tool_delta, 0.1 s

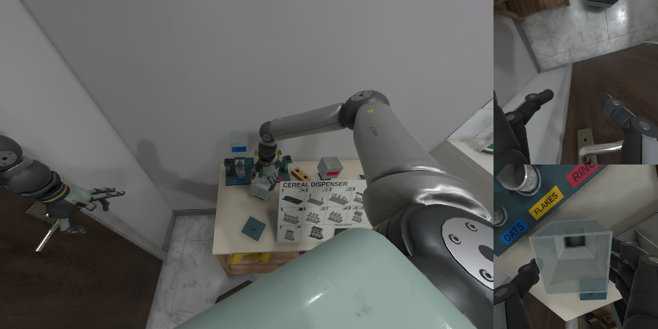R 85 680 490, 0 100 0, 88 0 -47, 84, tips 0 -54 145, 23 48 146, 0 48 146, -23 48 146. L -511 533 234, 0 100 0, -30 0 -95, 60, tips 0 40 145, 23 -103 129, 0 -38 147, -23 -102 129. Base. Head -25 48. Camera 810, 0 75 67, 100 0 0

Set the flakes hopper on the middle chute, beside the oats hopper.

R501499468500500504484t500524499i500487500m500487500r500487500 L500500500500500500501t500500500i500501501m500500500r500500500 B500500500 E501500
